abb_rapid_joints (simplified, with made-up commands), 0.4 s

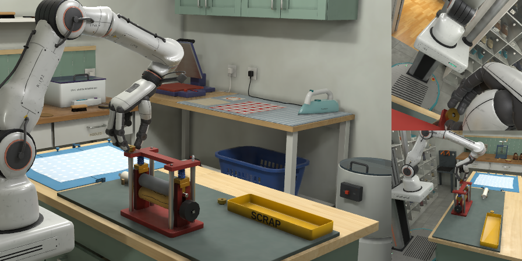R joints -7 24 87 -36 130 150, 499 81 238, 0 1 -100, -98 19 0, 20, tips 22 45 176, 34 88 178, 9 87 177, -14 57 87, -30 57 78. Torso joints 578. Base. Camera -561 -1324 660, 67 71 -21, 73 -68 1
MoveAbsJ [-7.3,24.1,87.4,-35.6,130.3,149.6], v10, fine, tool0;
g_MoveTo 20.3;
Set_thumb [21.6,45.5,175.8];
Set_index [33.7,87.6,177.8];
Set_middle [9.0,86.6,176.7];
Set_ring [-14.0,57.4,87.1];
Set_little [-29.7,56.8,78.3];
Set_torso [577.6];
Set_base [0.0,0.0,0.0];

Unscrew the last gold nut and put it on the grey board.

MoveAbsJ [-17.0,22.0,90.3,-54.9,129.8,119.8], v200, fine, tool0;
g_MoveTo 5.2;
Set_thumb [23.2,59.9,172.1];
Set_index [32.3,78.6,175.0];
Set_middle [9.0,82.3,174.8];
Set_ring [-13.9,58.9,81.3];
Set_little [-30.0,58.4,73.8];
